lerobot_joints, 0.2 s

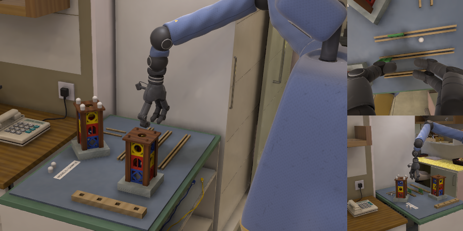R joints 116 39 -127 104 -62 12 -121, 788 -263 136, 6 4 -100, 6 -100 -3, 37, tips 0 -30 159, 15 29 161, -15 29 160. Torso joints 650. Base. Camera -287 1128 930, 53 -75 -39, -81 -58 4
{"j1.pos": 116.0, "j2.pos": 39.1, "j3.pos": -127.3, "j4.pos": 104.2, "j5.pos": -62.3, "j6.pos": 12.1, "j7.pos": -121.3, "grip.pos": 24, "thumb_x.pos": 0.0, "thumb_y.pos": -30.5, "thumb_z.pos": 158.5, "index_x.pos": 15.2, "index_y.pos": 28.8, "index_z.pos": 160.6, "middle_x.pos": -15.2, "middle_y.pos": 28.8, "middle_z.pos": 159.8, "t1.pos": 649.6, "forward.pos": 0.0, "left.pos": 0.0, "turn_left.pos": 0.0}

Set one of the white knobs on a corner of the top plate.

{"j1.pos": 111.6, "j2.pos": 41.6, "j3.pos": -125.5, "j4.pos": 100.4, "j5.pos": -62.6, "j6.pos": 8.6, "j7.pos": -124.5, "grip.pos": 24, "thumb_x.pos": 0.0, "thumb_y.pos": -30.4, "thumb_z.pos": 158.5, "index_x.pos": 15.2, "index_y.pos": 28.9, "index_z.pos": 160.5, "middle_x.pos": -15.2, "middle_y.pos": 29.8, "middle_z.pos": 160.6, "t1.pos": 649.9, "forward.pos": 0.0, "left.pos": -0.1, "turn_left.pos": 0.0}
